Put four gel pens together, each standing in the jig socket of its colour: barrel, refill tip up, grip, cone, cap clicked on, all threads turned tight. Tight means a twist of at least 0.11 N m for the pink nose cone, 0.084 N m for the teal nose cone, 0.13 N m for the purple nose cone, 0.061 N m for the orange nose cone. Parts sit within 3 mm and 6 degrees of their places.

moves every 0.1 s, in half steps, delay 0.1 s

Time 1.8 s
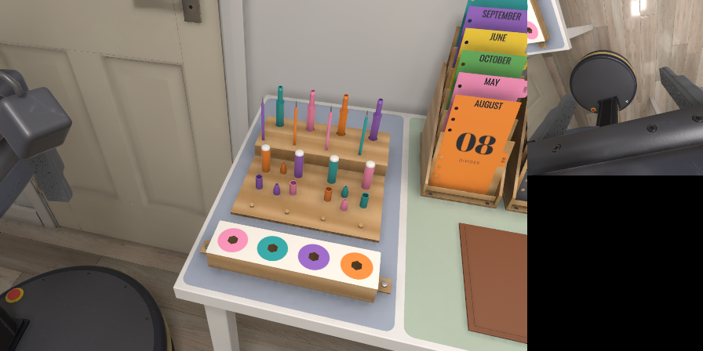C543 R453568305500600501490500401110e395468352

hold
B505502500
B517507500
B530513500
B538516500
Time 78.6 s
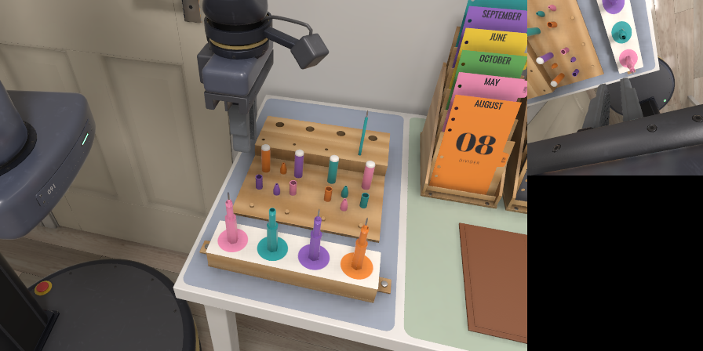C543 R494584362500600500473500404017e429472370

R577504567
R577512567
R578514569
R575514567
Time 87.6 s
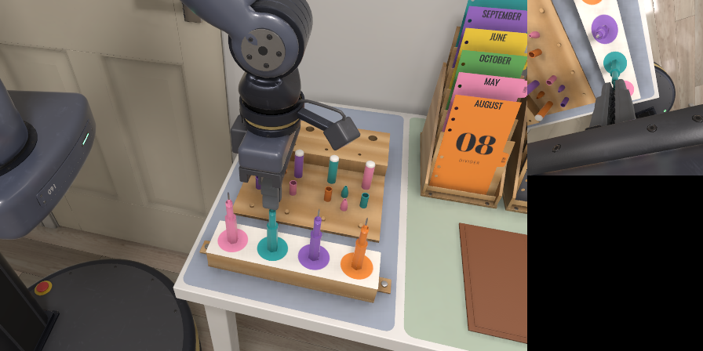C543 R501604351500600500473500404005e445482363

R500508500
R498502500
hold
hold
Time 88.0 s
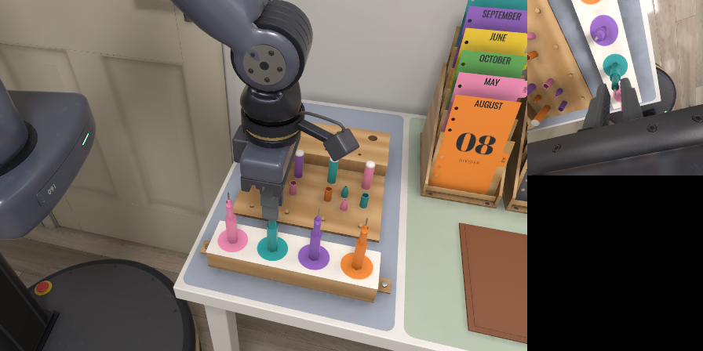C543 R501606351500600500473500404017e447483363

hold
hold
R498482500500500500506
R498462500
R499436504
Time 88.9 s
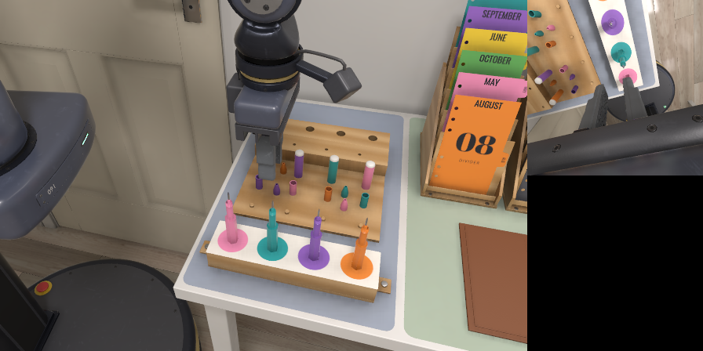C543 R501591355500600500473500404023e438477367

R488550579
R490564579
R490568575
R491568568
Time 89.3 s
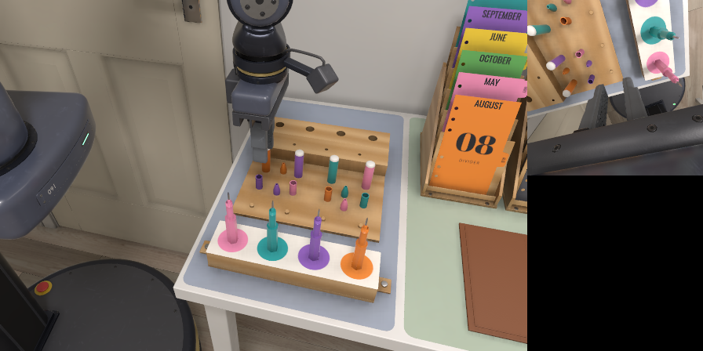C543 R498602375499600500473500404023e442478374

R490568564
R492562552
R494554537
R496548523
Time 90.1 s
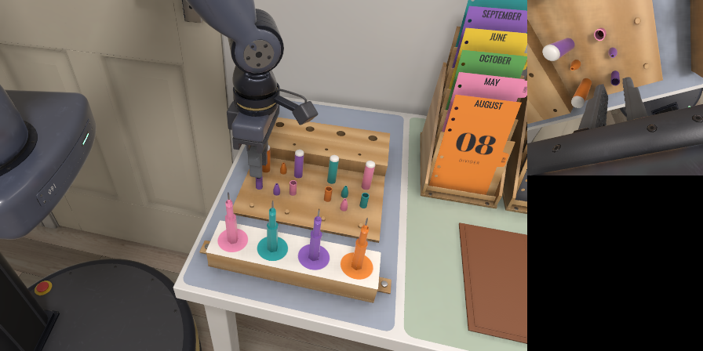C543 R495624391500600500473500404023e456490385

R500502498
hold
hold
R498508498
R498520498
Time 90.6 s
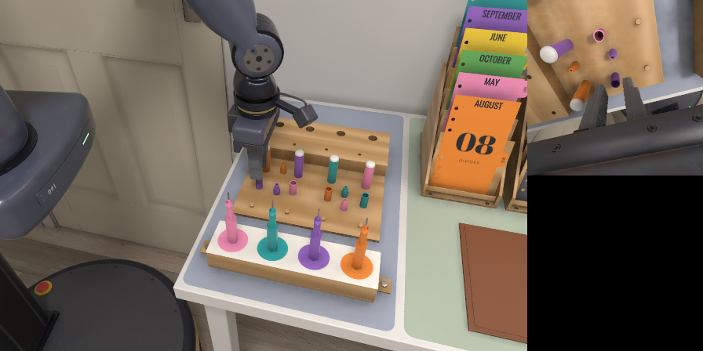C543 R496625390500600500473500404023e457491385

R500528500
R498530500
R498524498
R498516498
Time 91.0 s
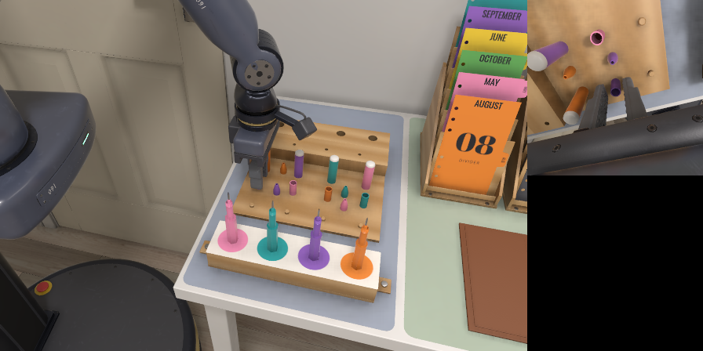C543 R495632391500600500473500404023e460495385

hold
hold
R498500498500500500487
hold
hold
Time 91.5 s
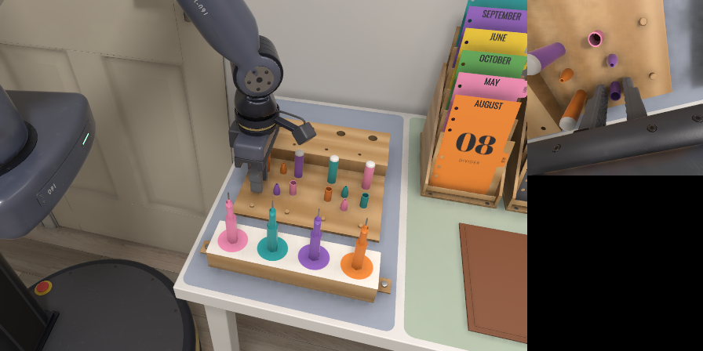C543 R495633390499600500473500404022e462497385

hold
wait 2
R500482500
R499462496
R505440483499500496500
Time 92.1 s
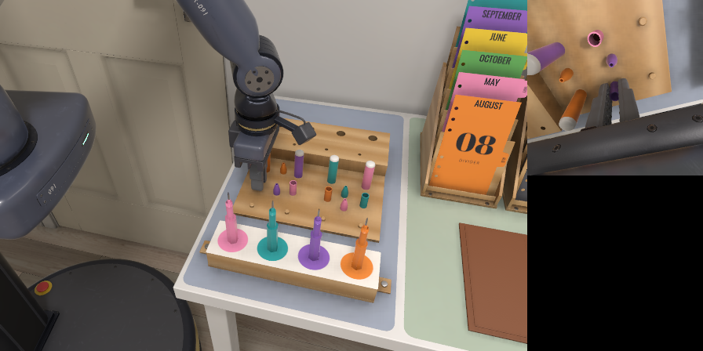C543 R496632390499600500473500404012e461496385

R513426466499500494500
R520422448499500494500
R526426435499500492500
R529434430497500492500
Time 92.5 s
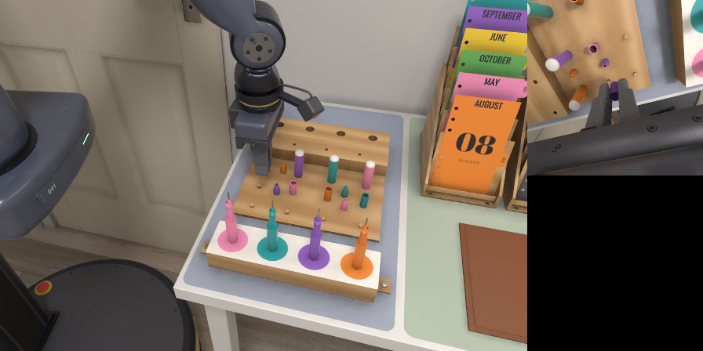C543 R498619385502600500473500404012e452486380

R531436428497500492500
R532436424497500492500
R530438424499500492500
R531444426499500492500
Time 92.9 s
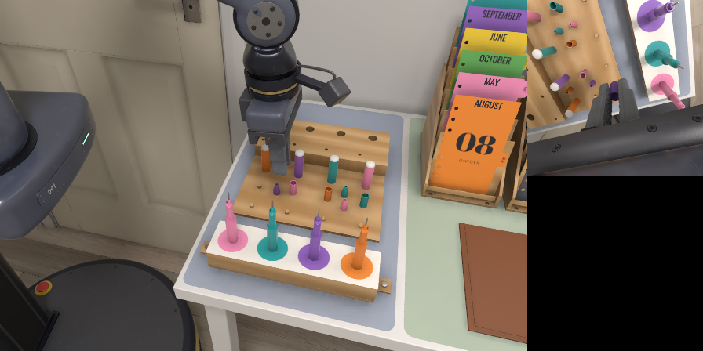C543 R506603368509600498474500404012e445481372

R531452428497500492500
R528470433497500492500
R523490442497500492500
R516514461497500492500
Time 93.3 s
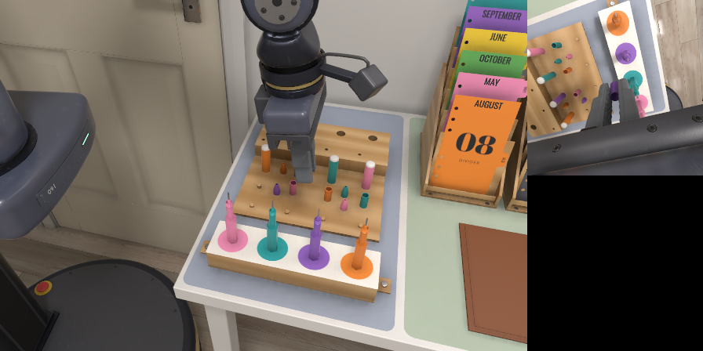C543 R513593353515599497474501403012e442479366

R507530481497500494500
R501528494499500496500
R500518498
R498508500
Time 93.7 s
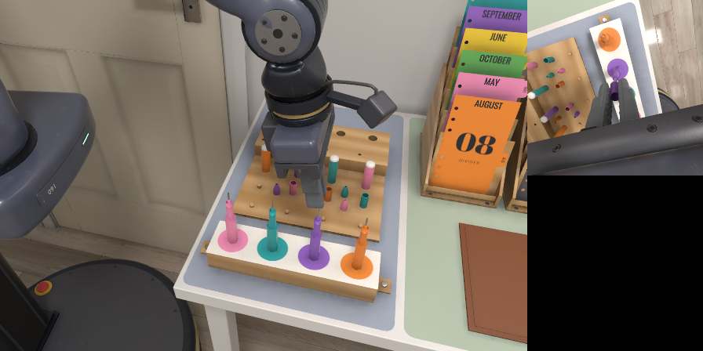C543 R515598347519598496474501403012e445481363

hold
hold
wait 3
R498508500
R498516500
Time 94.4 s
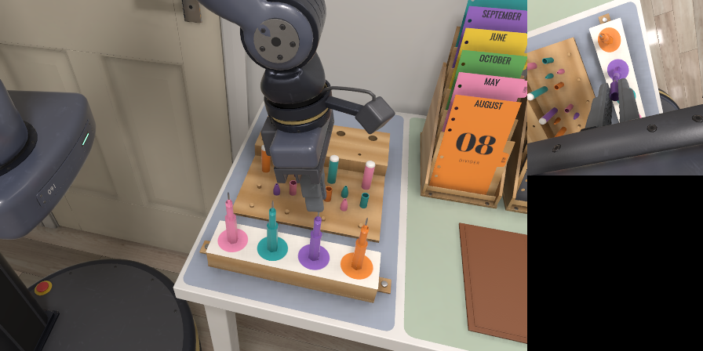C543 R515599347519598496474501403012e445482363

R498522500
R500522500
R498518500
R498510500
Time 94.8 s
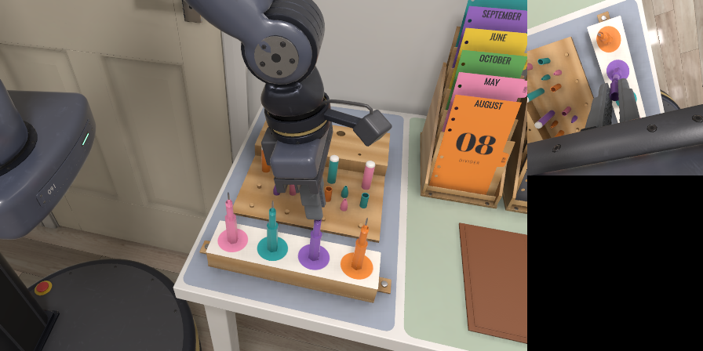C543 R515603347519598496474501403012e448484363

R498504500
R500502498
R502500498
R504500497
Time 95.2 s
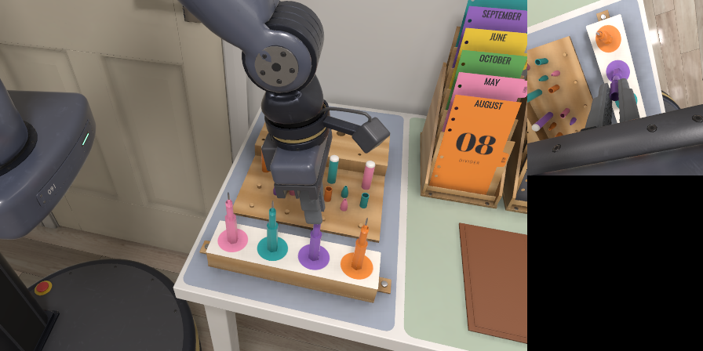C543 R515605347519598496474501403012e449484363

R506500499
R506500497
R502500498500500502500
R500502498501500506500
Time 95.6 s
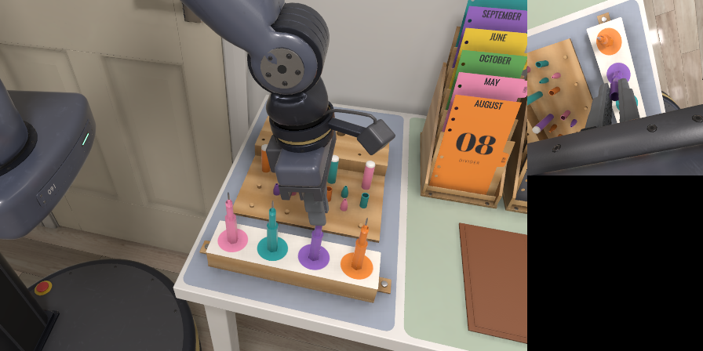C543 R516605347519598496474501403012e450485362

R498504500504500514500
R496506501505500521500
R496510501506500523500
R496516501505500519500
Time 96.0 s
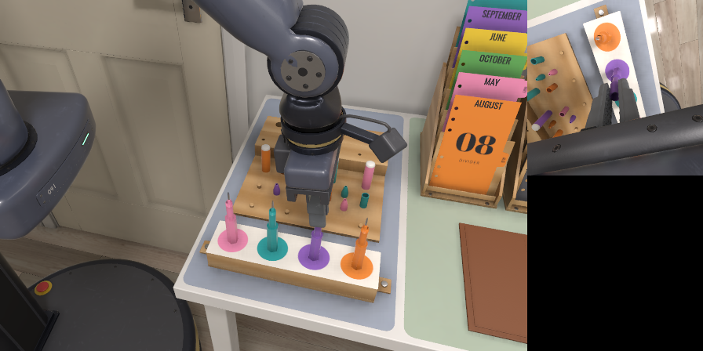C543 R516606347509600498474501403012e453488362

R496520501
R498520498
R498518500
R498516500
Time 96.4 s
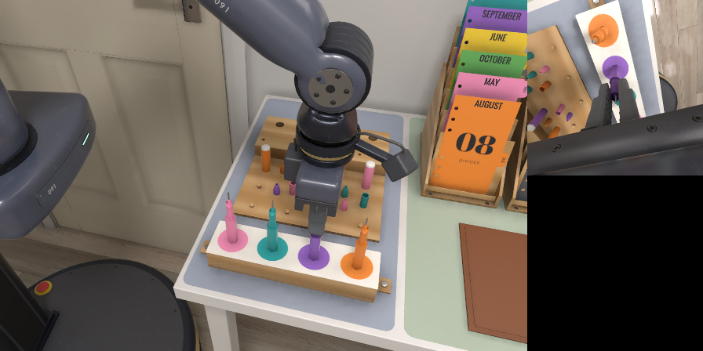C543 R516611347500600500474500403012e457492360

R498508500
R498502498500500500510
hold
R498500500
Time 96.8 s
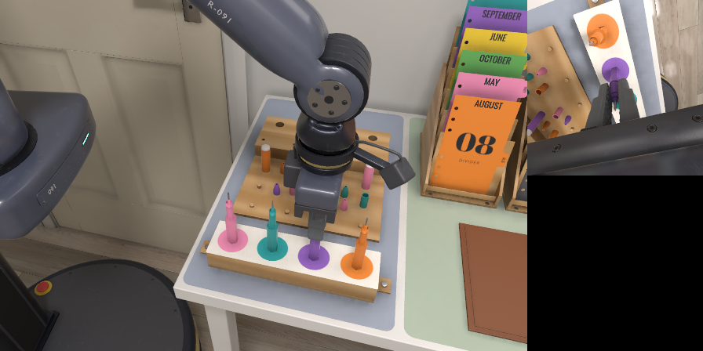C543 R516613347500600500474500404014e458494360

hold
hold
hold
R498482500
R498462498
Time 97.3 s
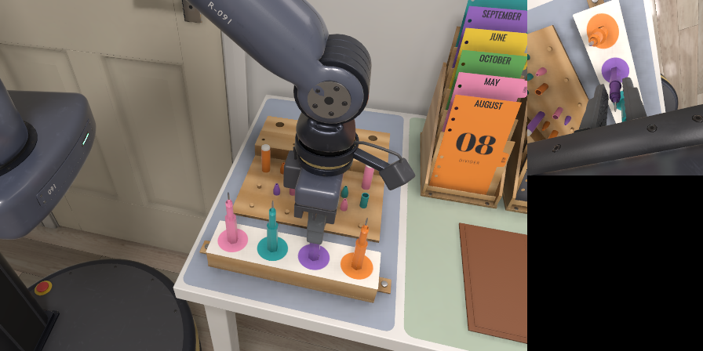C543 R516613347500600500474500404022e458494360

R498436498
R498418500
R498404502
R497402507
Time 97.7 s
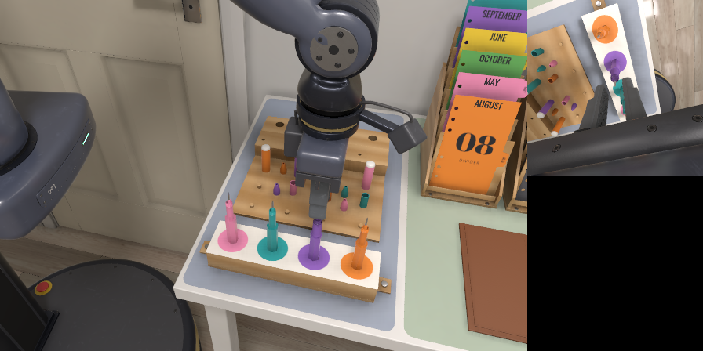C543 R516598347500600500474500403022e452488362

R494418527
R492444552
R491494568
R490538577
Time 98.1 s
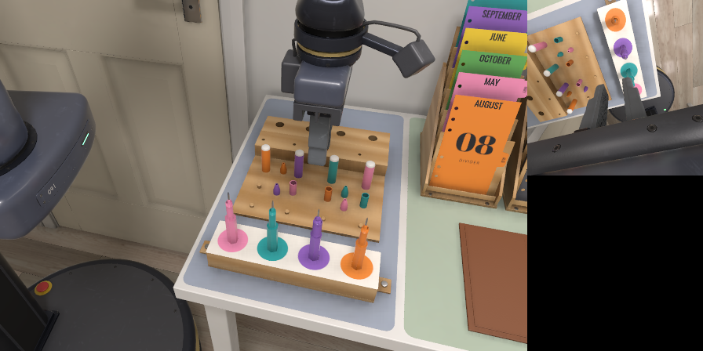C543 R515583355500600500474500403022e444481366

R490562575
R489568571
R489572571
R488574567
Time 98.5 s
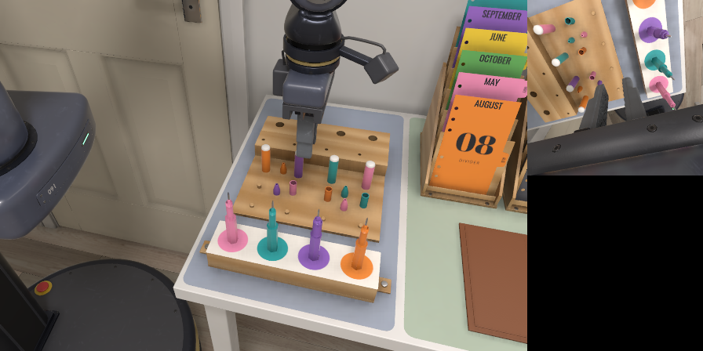C543 R513597371500600500474500404022e448483373

R491572558
R492570550
R492566540
R494560525
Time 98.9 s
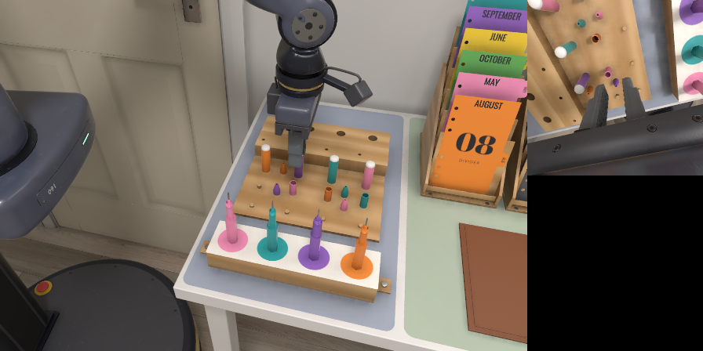C543 R511613384499600500474500404022e455489379

R496550515
R497540507
R498528502
R498520500
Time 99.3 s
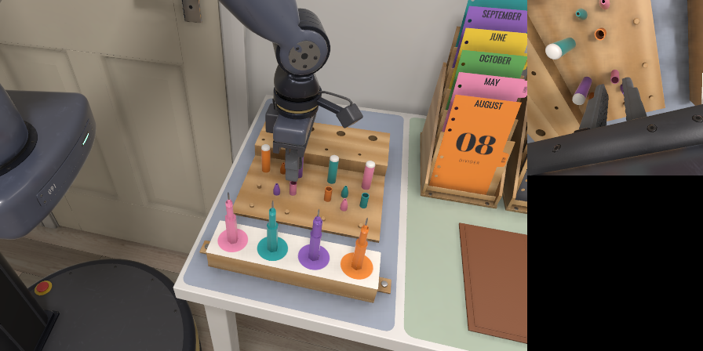C543 R510623386500600500474500404022e461495382

hold
hold
hold
hold
R500510498
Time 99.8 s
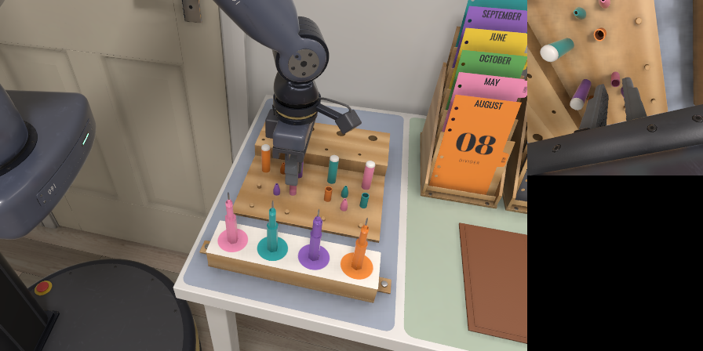C543 R510625387500600500474500404022e462497382

R500522498
R498528498
R498528498
R498524498
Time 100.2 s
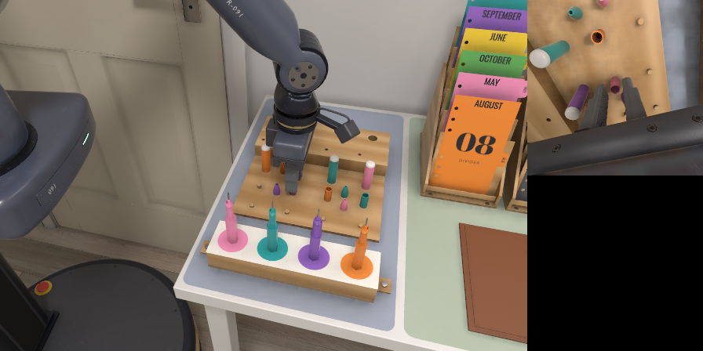C543 R510630386500600500474500404022e464499382

R500514500
R500506500
hold
R498498498
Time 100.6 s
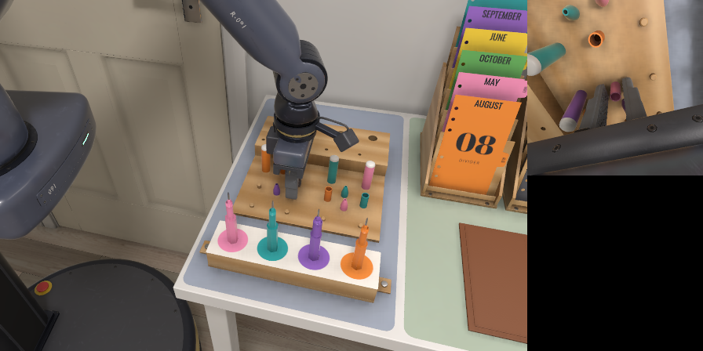C543 R511633386500600500474500404022e467502382

R498498498500500500488
hold
hold
hold
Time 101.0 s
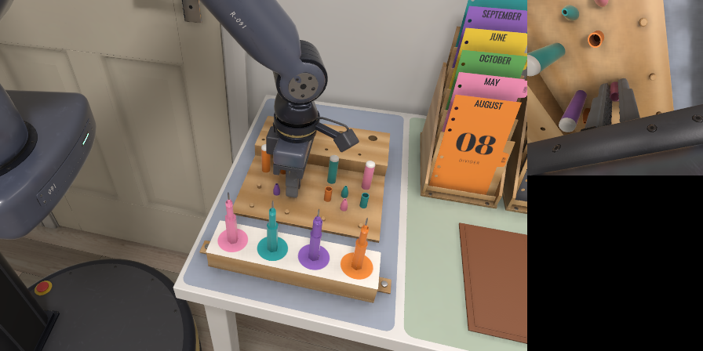C543 R511633386500600500474500404012e467502382

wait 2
R498482500
R498464498
R493440491500500498500
R485424482499500494500
R473418468499500492500
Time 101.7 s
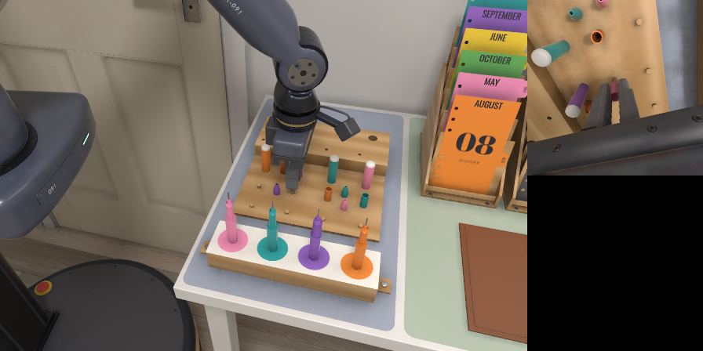C543 R510626386500600500474500404012e463497382

R463420457497500492500
R458428450497502494500
R455434446499500494500
R452436441499500492500
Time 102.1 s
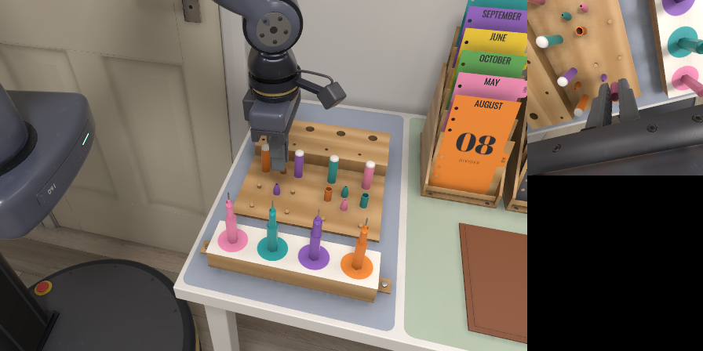C543 R503609378506600499473500404012e448483377

R450440441497500492500
R450446441497500492500
R455456444497500492500
R459474448497500492500
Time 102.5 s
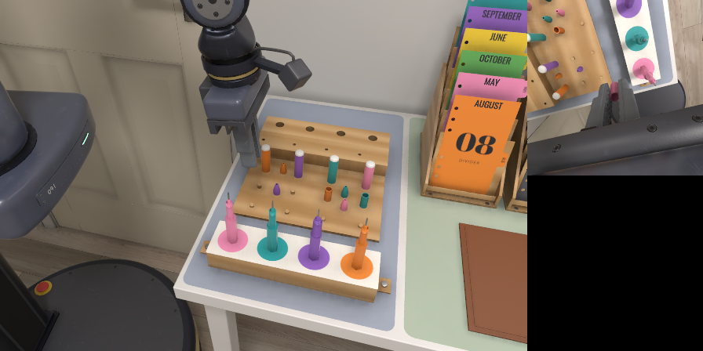C543 R493596365512599497474501404012e431473372

R465496457497500492500
R477518471497500494500
R490530485499500496500
R497526494
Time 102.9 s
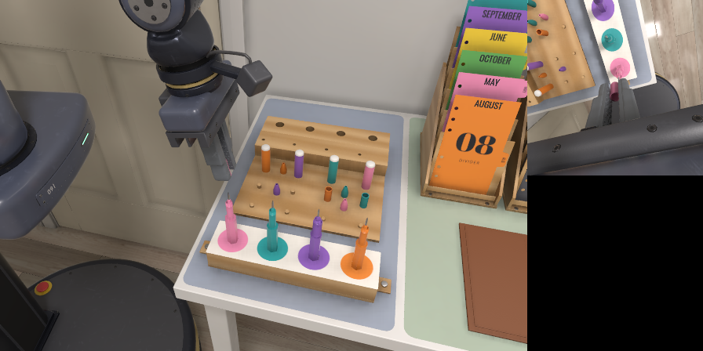C543 R486594356518598496474500404012e424470369

R498518498
hold
R500502500
hold
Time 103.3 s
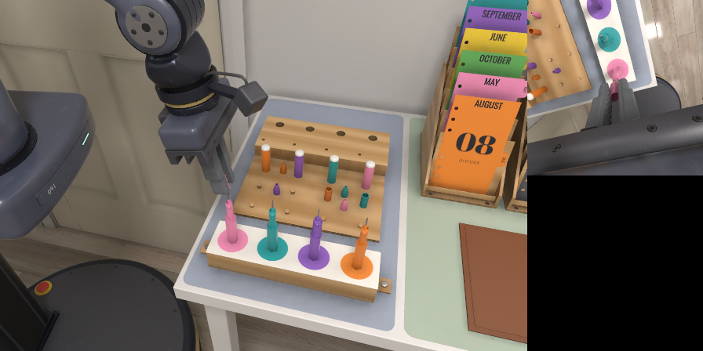C543 R485599355519598496474501404012e427471368

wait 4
R498508500
R498516500
R500522500
R500522498
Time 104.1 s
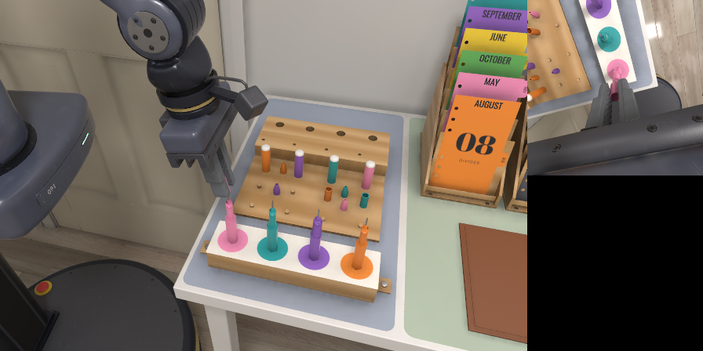C543 R485601355518598496474501404012e429472368

R498518498
R498510500
R500504500
hold
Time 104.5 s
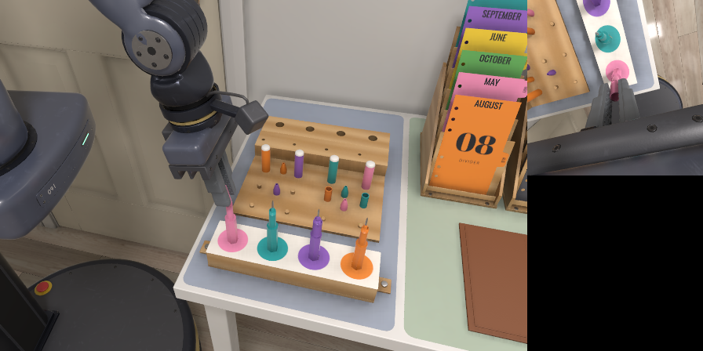C543 R485605355519598496474501404012e432474367

R504500497
R506500497
R506500497
R504500497
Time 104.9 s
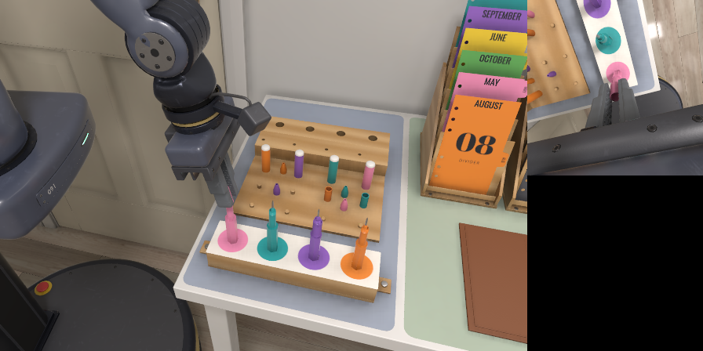C543 R486605355519598496474501404012e433474367

R502502500500500502500
R500504500501500506500
R498504500504500514500
R496506501505500521500
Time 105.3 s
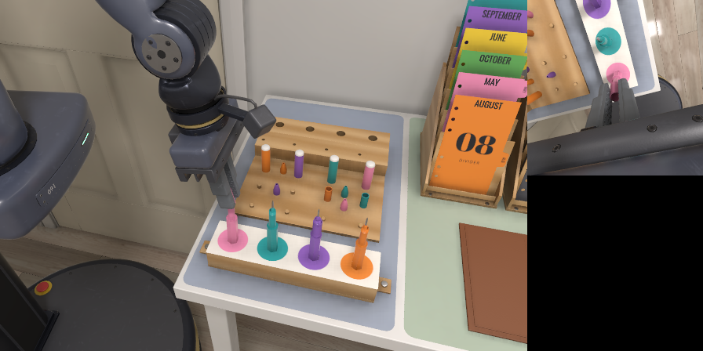C543 R487605355516599496474500404012e435475366

R496512501505500521500
R496516501505500517500
R496520499
R498522500501500504500
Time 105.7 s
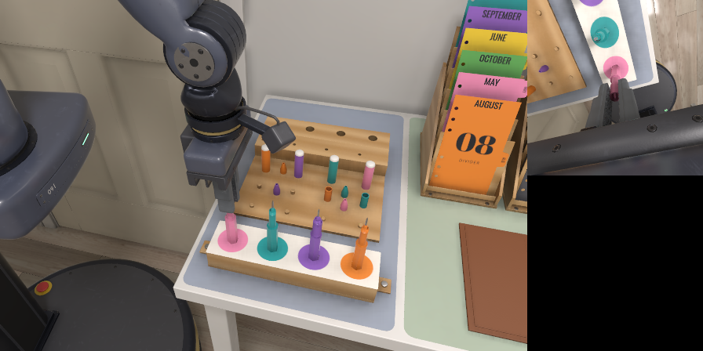C543 R486608355501600500474500404012e440478365

R500520500
R500516500
R500508498
R498502500500500498510
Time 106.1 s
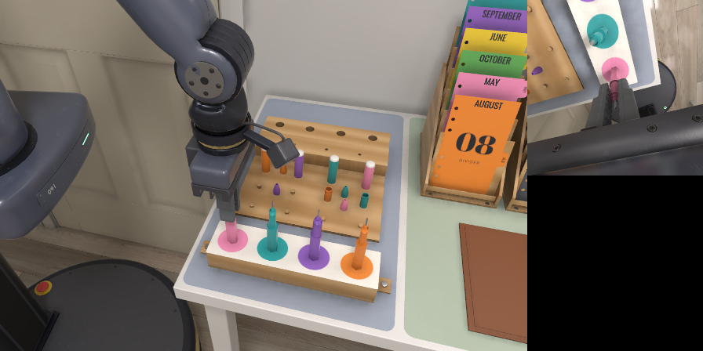C543 R486612355499600500474500404012e444481364

R498500500
hold
hold
hold
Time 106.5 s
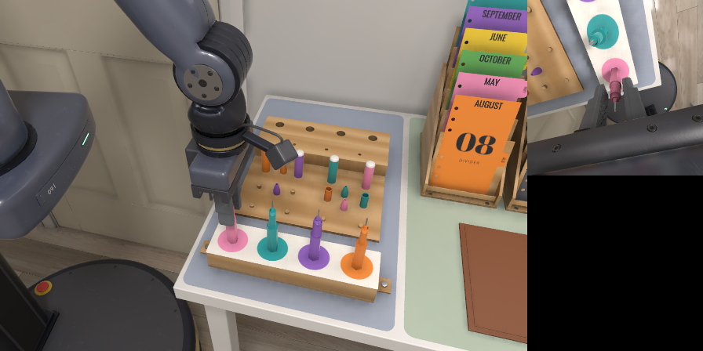C543 R486613355500600500474500404022e444481364

hold
R498482498
R498460498
R500430500
R503410504
R516404514
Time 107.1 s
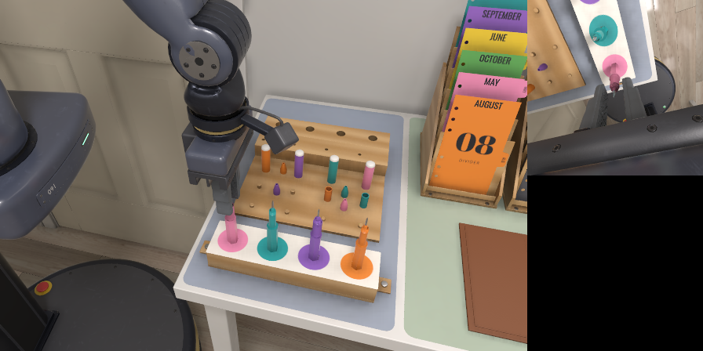C543 R486605355500600500474500404022e438477365

R534418525
R559458539
R575502551
R582534558
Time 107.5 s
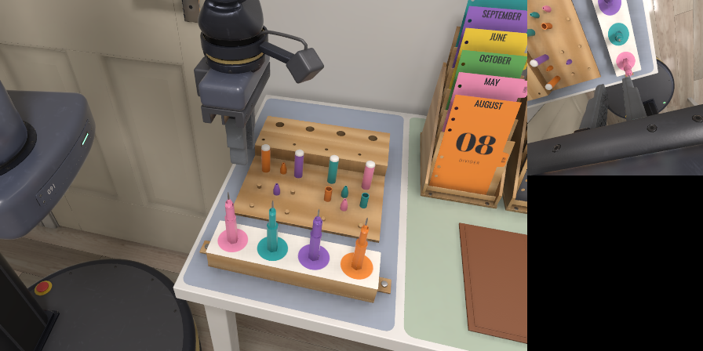C543 R494588360500600500474500404022e431473370

R578548554
R575554551
R573560549
R566568546
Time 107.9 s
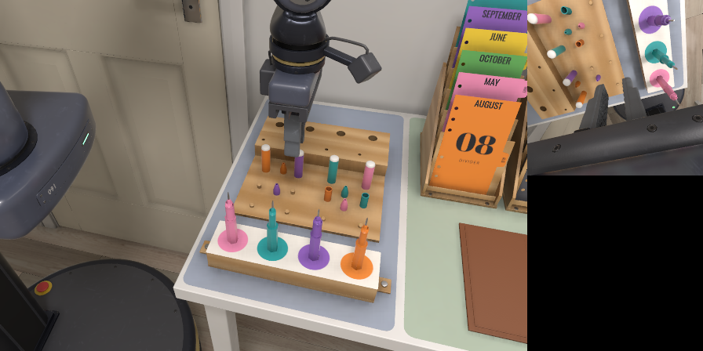C543 R511597372500600500474500404022e448483374

R555574540
R539574528
R525570516
R513558508
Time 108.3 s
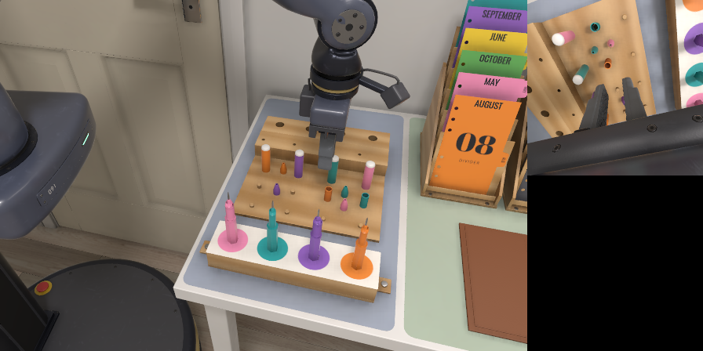C543 R523613381499600500474500404022e462496379

R505548503
R500532500
R498520498
hold
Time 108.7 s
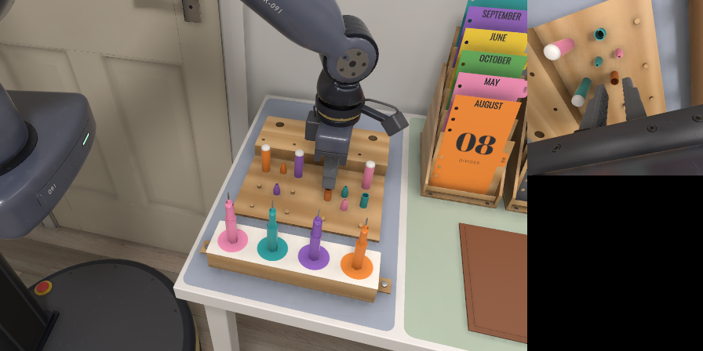C543 R525623382500600500474500404022e467503379

R498502500
hold
hold
R498508498
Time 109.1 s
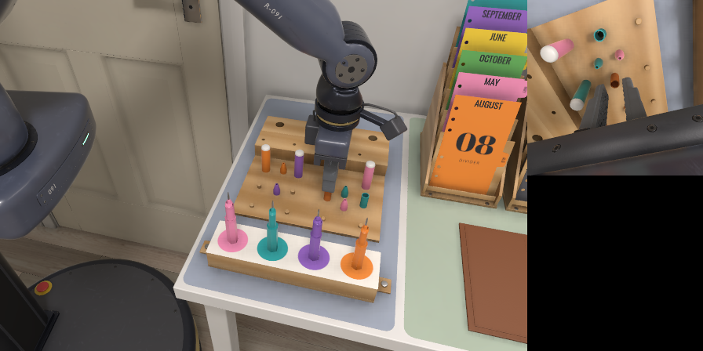C543 R526625383500600500474500404022e468504379

R498520500
R498528500
R498528500
R498524498
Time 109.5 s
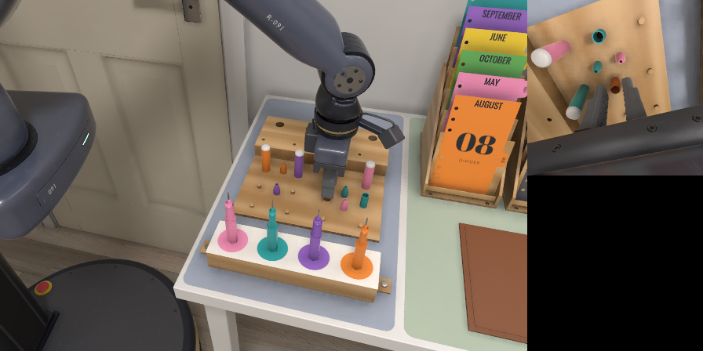C543 R526629383500600500474500404022e470507380

R498514498
R498506498
hold
R498498500
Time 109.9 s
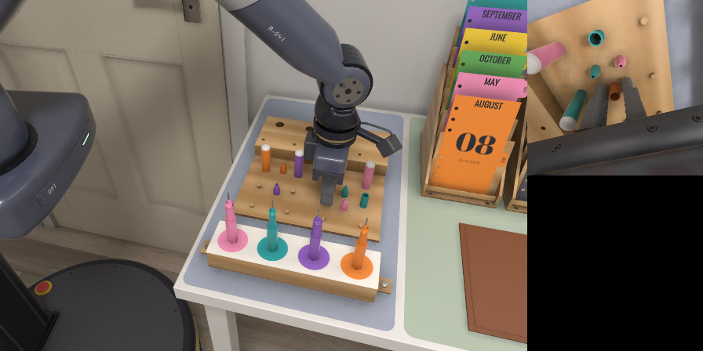C543 R525633383500600500474500404022e471509380

R498498500500500502488
hold
hold
hold
hold
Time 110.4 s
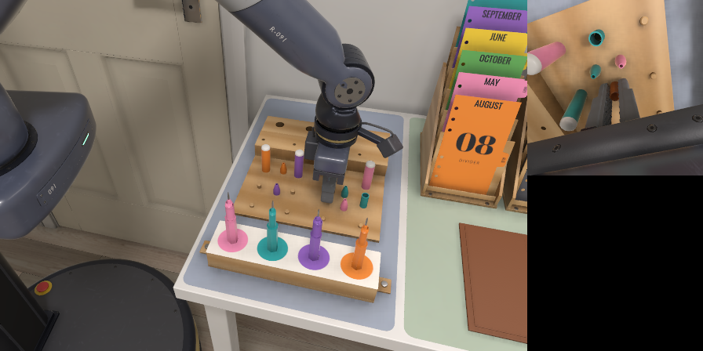C543 R525633383499600500474500404012e471509380

hold
R498484498
R498464498
R499440492499500496500
R501422484499500494500
R503412469499500494500
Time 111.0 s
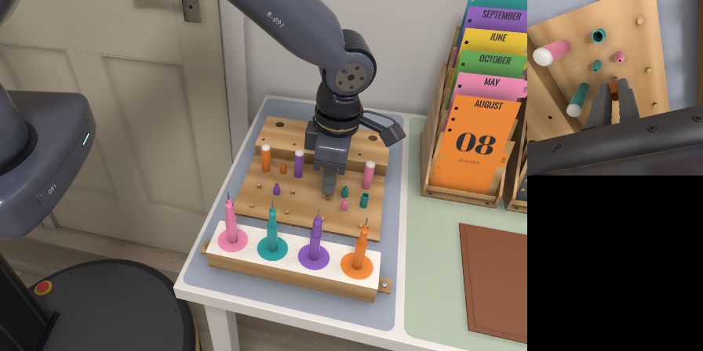C543 R526626382500600500474500404012e468505379

R503416455499502494500
R505422441499502492500
R503428433497500492500
R506434422497500492500
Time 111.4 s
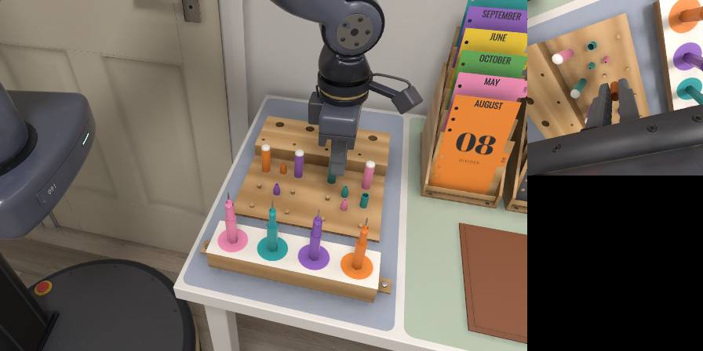C543 R527608373506600499473501404012e460494374

R505442420497500492500
R505450420497500492500
R506458422498500490500
R507478428498500490500
